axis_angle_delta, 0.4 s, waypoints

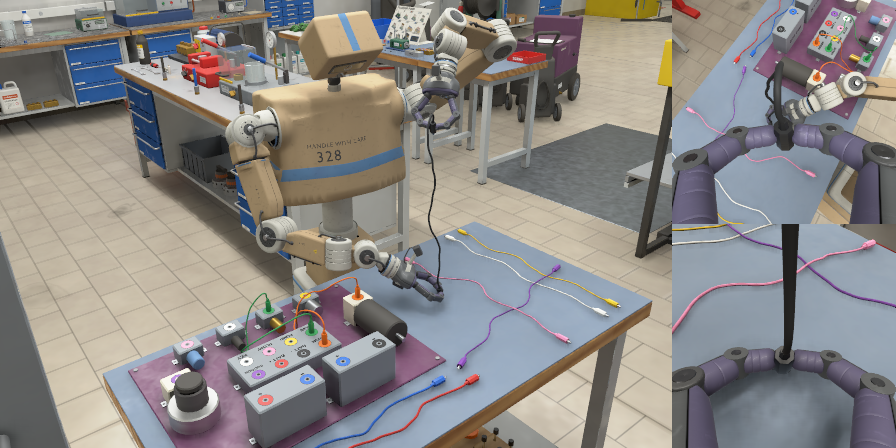R 481 78 17, 46 73 -50, 86 -50 5, 9, tips 0 -13 129, 0 12 130. L 376 100 435, 43 -49 -76, -75 -66 1, 9, tips 0 13 130, 0 -12 131. Base. Camera 1604 -735 906, -82 37 -44, 43 90 -4

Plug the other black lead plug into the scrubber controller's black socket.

right position: 2.4 -0.7 6.0; rotation: -0.88 -0.18 0.44 7.8; gripper: 0.0; thumb: 0.0 2.3 -1.7; index: 0.0 -3.4 -3.0
left position: 4.2 4.1 -0.5; rotation: -0.23 -0.01 0.97 8.3; gripper: 0.0; thumb: 0.0 -1.0 -0.6; index: 0.0 1.9 -1.2
base: 0.0 0.0 0.0
